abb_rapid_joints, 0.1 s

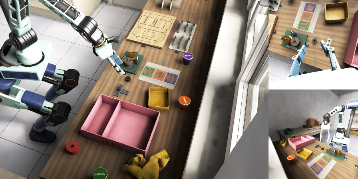R joints 33 12 10 103 20 44 -49, 557 -150 823, 45 10 -89, 23 -97 1, 64. Torso joints 71. Base. Camera 672 -1063 1732, -3 65 -76, 100 6 2
MoveAbsJ [32.8,12.3,10.2,103.3,19.9,43.7,-48.8], vmax, fine, tool0;
g_MoveTo 64.0;
Set_torso [71.3];
Set_base [0.0,0.0,0.0];

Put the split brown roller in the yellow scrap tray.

MoveAbsJ [35.2,16.6,14.4,98.2,24.0,51.4,-65.4], vmax, fine, tool0;
Set_base [-0.1,0.1,0.0];
